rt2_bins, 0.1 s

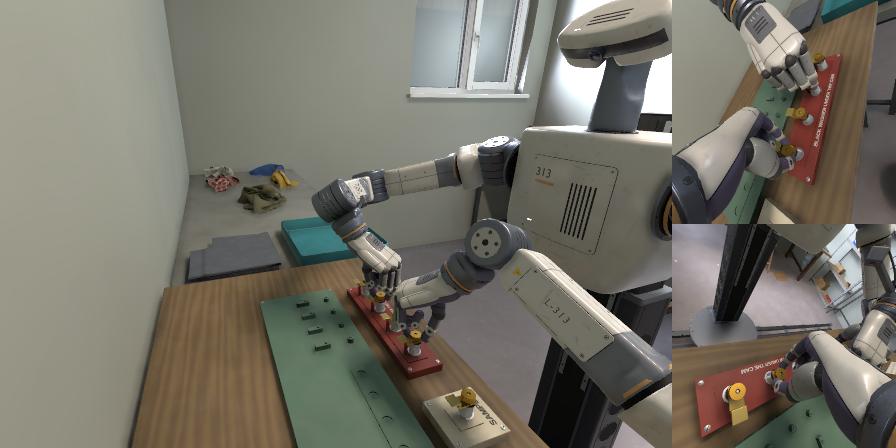R 429 -132 62, 0 0 -100, -69 72 0, 7, tips 15 31 125, 15 63 126, 7 44 74, -10 41 66, -21 39 59. L 430 8 63, 1 0 -100, -69 72 0, 7, tips 15 -30 125, 15 -62 126, 7 -43 74, -10 -40 66, -22 -39 59. Base. Camera 740 439 457, -32 -88 -35, -94 34 0

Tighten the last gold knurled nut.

0 128 128 128 128 128 113 243 128 129 127 128 126 127 128 128 128 128 128 128 128 128 128 128 128 128 128 129 112 244 129 127 128 129 130 127 128 128 128 128 128 128 128 128 128 128 128 128
